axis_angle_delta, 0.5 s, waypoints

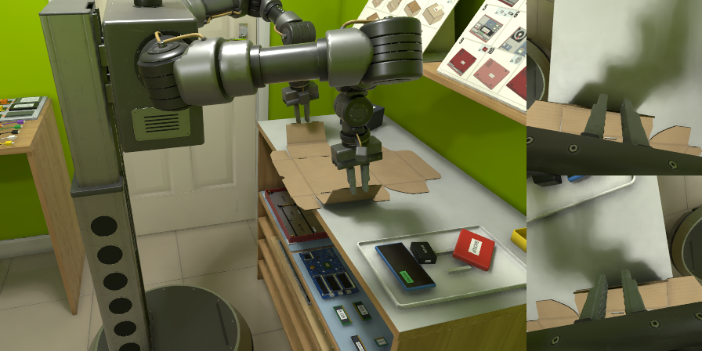R 502 -226 86, 17 -9 -98, -98 7 -17, 21. L 523 229 87, 18 8 -98, 98 -1 18, 20. Base. Camera 15 -1040 633, 25 84 -49, 96 -27 1

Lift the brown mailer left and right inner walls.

right position: 0.5 0.4 1.1; rotation: -0.05 0.85 0.52 2.5
left position: 0.4 -0.4 1.1; rotation: 0.01 0.79 -0.61 2.9
base: 0.0 0.0 0.0
